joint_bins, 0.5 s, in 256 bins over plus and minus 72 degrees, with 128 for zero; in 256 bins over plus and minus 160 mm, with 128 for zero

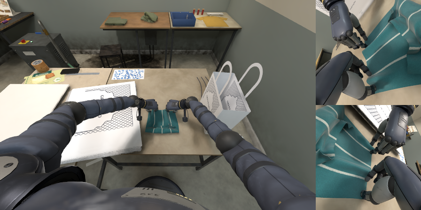R joints 46 0 -49 33 76 -45 -90, 621 18 16, 27 4 -96, 3 100 5, 13, tips 12 24 125, 16 60 126, 6 44 74, -10 41 66, -21 39 59. L joints 52 32 -88 63 95 -20 -60, 601 145 16, 28 5 -96, -36 93 -6, 13, tips 13 -25 125, 15 -62 126, 6 -44 74, -10 -40 66, -22 -39 59. Torso joints 799. Base. Camera 121 14 742, 59 12 -80, 19 -98 0

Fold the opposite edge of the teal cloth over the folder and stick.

128 127 127 129 127 129 130 0 128 133 127 129 120 128 128 128 128 128 128 128 128 128 128 131 127 123 128 129 130 131 0 128 123 127 129 135 127 128 128 128 128 128 128 128 128 128 128 128 128 128
